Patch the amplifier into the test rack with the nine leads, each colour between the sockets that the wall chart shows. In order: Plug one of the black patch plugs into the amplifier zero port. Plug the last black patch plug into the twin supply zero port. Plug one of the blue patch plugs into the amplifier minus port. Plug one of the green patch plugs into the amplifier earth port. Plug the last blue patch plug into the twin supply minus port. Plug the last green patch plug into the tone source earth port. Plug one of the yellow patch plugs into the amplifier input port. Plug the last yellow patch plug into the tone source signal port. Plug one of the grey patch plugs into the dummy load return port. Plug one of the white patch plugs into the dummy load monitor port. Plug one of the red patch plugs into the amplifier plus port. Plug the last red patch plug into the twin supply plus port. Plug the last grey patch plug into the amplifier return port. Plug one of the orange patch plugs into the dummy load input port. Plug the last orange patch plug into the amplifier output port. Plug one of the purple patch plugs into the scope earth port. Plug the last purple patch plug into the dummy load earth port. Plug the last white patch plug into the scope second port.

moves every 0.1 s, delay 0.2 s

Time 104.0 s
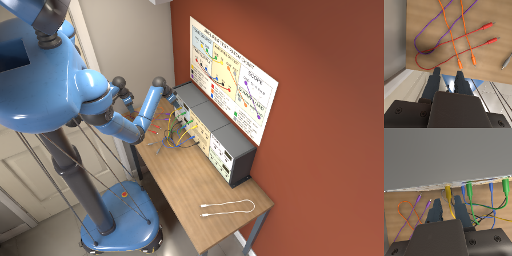C548 R475775545534591523557500418026e427746460 L402793553512599507551500414030e338752496

R484512490500468500500
R485513490500468500500
R484513489500468500500
R484512489500468500500
R483512489500468500500
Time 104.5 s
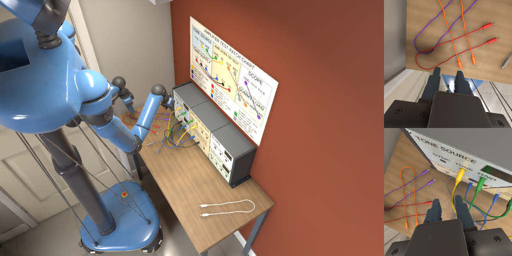C548 R465777539515591538593500464030e425751448 L402793553512599507551500414030e338752496

R484513488500468501500
R484513487500468501500
R484512487500468500500
R484513487500468500500
R484513486500468500500
